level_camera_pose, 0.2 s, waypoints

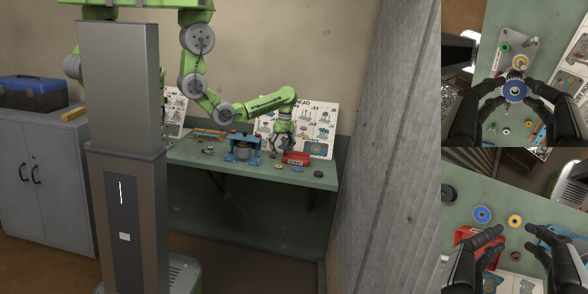R 303 535 1316, 0 100 0, -100 0 -6, 35, tips 18 -26 147, 18 25 147, -18 25 146, -18 -26 147. L -305 494 1538, 0 100 1, -2 -1 100, 30, tips 19 24 146, 18 -22 146, -18 -23 146, -18 24 146. Base. Camera 626, 2 37 93, 100 -4 0
R576634579500600500400500494035t500500500i500500500m500500500r500500500 L424623635500600501498499600030t500500500i500500500m500500500r500500500 B500500500

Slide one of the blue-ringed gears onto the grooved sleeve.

L424624635500600501498499600015t499488496i501519493m501519494r501479493
